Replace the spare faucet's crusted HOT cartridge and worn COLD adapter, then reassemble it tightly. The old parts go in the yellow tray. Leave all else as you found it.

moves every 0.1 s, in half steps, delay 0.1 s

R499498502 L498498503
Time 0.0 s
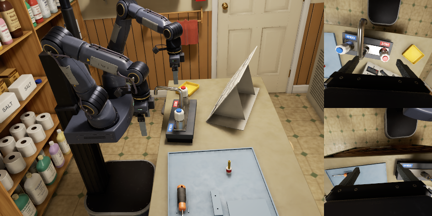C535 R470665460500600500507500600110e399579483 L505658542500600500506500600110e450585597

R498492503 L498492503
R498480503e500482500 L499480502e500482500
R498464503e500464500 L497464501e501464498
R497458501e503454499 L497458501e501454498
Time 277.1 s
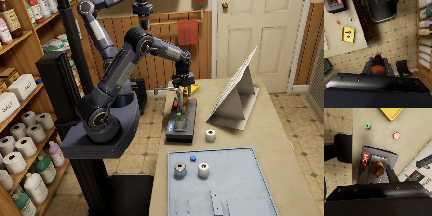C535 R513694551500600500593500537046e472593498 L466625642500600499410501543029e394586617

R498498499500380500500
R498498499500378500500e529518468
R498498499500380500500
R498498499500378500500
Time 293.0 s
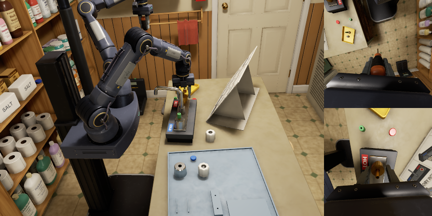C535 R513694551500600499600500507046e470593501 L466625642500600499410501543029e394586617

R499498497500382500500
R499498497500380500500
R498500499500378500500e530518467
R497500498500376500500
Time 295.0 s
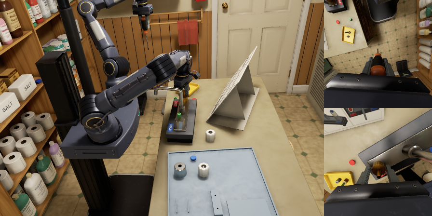C535 R513694551500600500462500408046e492615478 L466625642500600499410501543029e394586617

R498500499500378500500
R497498498500378500500e511526490
R497498498500380500500
R499500497500390500500
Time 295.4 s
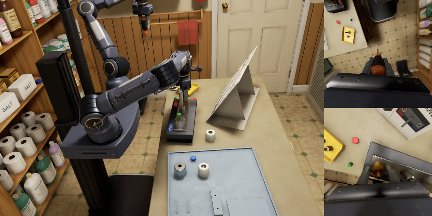C535 R513694551500600499545500411046e494621477 L466625642500600499410501543029e394587617

R498498499500434500500
R498498499500478500500
hold
hold
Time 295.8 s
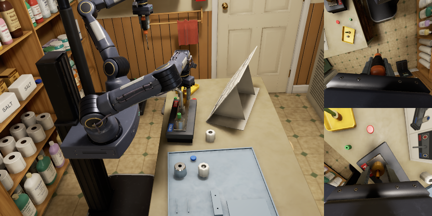C535 R513694551500600499576500435046e495622477 L466625642500600499410501543029e394587617

R498500496500500500460
R498498496500500500460
R498498499501500498460
R498498499
R499500497500500500490
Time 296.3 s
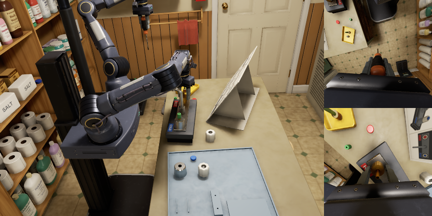C535 R513694551500600499576500436038e495622476 L466625642500600499410501543029e394587617

R499500497500500500490
R499500497500514500490
R499500497500558500500e497494501
R498500499500600500500
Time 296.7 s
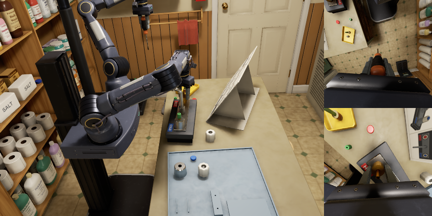C535 R513694551500600499572500430038e494621476 L466625642500600499410501543029e394586617

R498500499500618500500
R498500499500620500500e490478508
R497500501500622500500
R497500501500622500500
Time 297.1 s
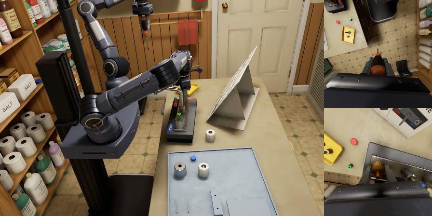C535 R513694551499600500498500400038e492616478 L466625642500600499410501543029e394586617

R497500501500624500500e488476512
R497500501498622499500
R498500503498622499500
R498500503500622500500e485476517
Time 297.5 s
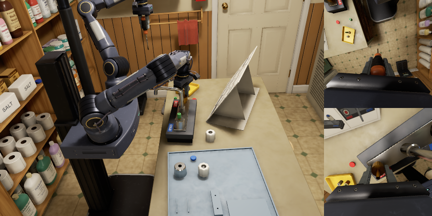C535 R513694550499600500423499436038e489611480 L466625642500600499410501543029e394586617

R500500504501622498500
R500500504501620498500
R500500504501622498500e484478518
R501500505501620498500
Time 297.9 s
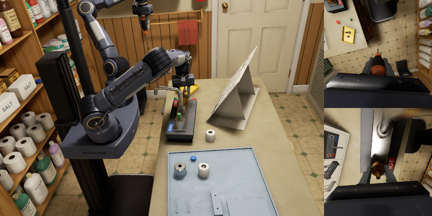C535 R513694550499600500402499518038e486606483 L466625642500600499410501543029e394586617

R502500504501620498500
R502500504501622498500
R502500504501622498500
R505500503499622497500
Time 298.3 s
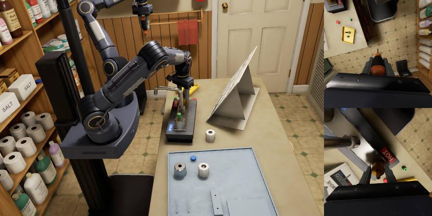C535 R512694550499600500449500586038e482601488 L466625642500600499410501543029e394586617

R505500503499622497500e477482526
R503500502499624497500
R504500500500624496500
R504500500499622497500
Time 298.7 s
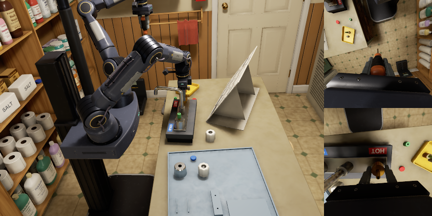C535 R512695551499600500532500595038e477597493 L466625642500600499410501543029e394587617

R503500499499620497500e478486529
R503500499499624497500
R503500499499620497500
R503500499498606499500
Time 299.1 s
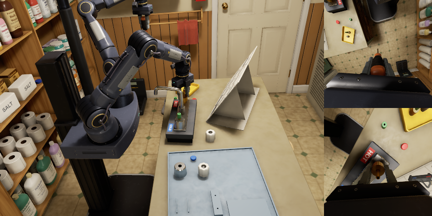C535 R513695551500600500593500537038e472594499 L466625642500600499410501543029e394587617

R501498498500564500500
hold
hold
hold
